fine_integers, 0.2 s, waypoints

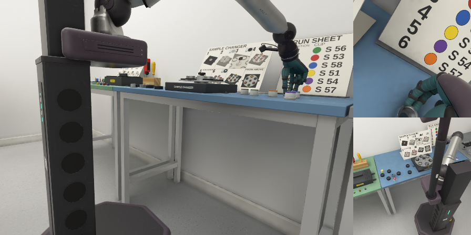R 683 -326 843, 0 0 -100, 100 -9 0, 34, tips 15 21 125, 24 70 126, 7 70 126, -10 40 66, -21 39 60. Base. Camera -217 -698 861, 62 77 -17, 78 -62 3
68347,-32622,84285,-23176,-21186,-71,3421,1451,2069,12525,2376,6994,12620,652,6985,12630,-992,4049,6642,-2118,3878,5997,0,0,0

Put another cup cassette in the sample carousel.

68232,-32564,85210,-23169,-21183,-61,1864,1605,3759,12064,2275,6256,12360,602,6246,12272,-992,4049,6392,-2118,3878,5797,-15,-4,1
